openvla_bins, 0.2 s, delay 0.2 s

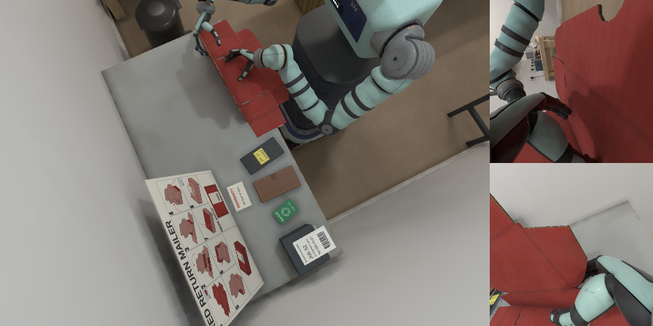R -117 -405 976, 54 82 18, -83 48 29, 44, tips 13 11 105, 18 66 106, 4 69 106. L -40 -351 1039, -65 47 59, 48 86 -15, 73, tips 13 3 104, 14 -83 105, 3 -82 105. Base. Camera 1772, 0 -18 -98

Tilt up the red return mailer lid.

134 125 129 121 115 129 132 128 128 128 128 129 128 128 128 128 128 128 128 128 128 128 223 128 128 128 128 128 128 128 128 128 128 128 128
